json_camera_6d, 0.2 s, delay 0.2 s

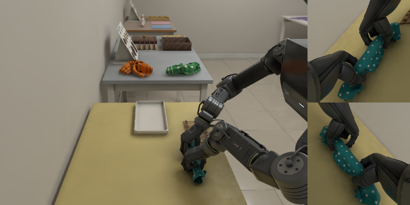R 142 202 1194, 2 94 33, -93 14 -34, 14, tips 13 24 105, 20 53 105, 5 49 105, -9 34 54, -18 33 49. L 144 239 1106, 1 89 45, 95 13 -28, 18, tips 14 -23 104, 20 -50 106, 5 -56 105, -8 -34 53, -17 -33 48. Base. Camera 663, 1 -92 -39
{"right": {"position": [0.142, 0.202, 1.194], "rotation": [0.371, 0.300, -0.879, -0.928, 0.141, -0.344], "gripper": 0.014, "thumb": [0.013, 0.024, 0.105], "index": [0.020, 0.053, 0.105], "middle": [0.005, 0.049, 0.105], "ring": [-0.009, 0.034, 0.054], "little": [-0.018, 0.033, 0.049]}, "left": {"position": [0.144, 0.239, 1.106], "rotation": [0.309, -0.434, 0.846, 0.951, 0.130, -0.281], "gripper": 0.018, "thumb": [0.014, -0.023, 0.104], "index": [0.020, -0.050, 0.106], "middle": [0.005, -0.056, 0.105], "ring": [-0.008, -0.034, 0.053], "little": [-0.017, -0.033, 0.048]}, "base": [0.000, 0.000, 0.000]}

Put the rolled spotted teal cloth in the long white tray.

{"right": {"position": [0.140, 0.169, 1.186], "rotation": [0.372, 0.299, -0.879, -0.928, 0.144, -0.343], "gripper": 0.012, "thumb": [0.012, 0.025, 0.104], "index": [0.020, 0.051, 0.106], "middle": [0.005, 0.049, 0.105], "ring": [-0.009, 0.034, 0.055], "little": [-0.017, 0.033, 0.049]}, "left": {"position": [0.143, 0.206, 1.097], "rotation": [0.311, -0.432, 0.847, 0.950, 0.126, -0.284], "gripper": 0.003, "thumb": [0.013, -0.027, 0.104], "index": [0.020, -0.046, 0.105], "middle": [0.005, -0.056, 0.105], "ring": [-0.008, -0.034, 0.053], "little": [-0.018, -0.033, 0.048]}, "base": [0.000, 0.000, 0.000]}
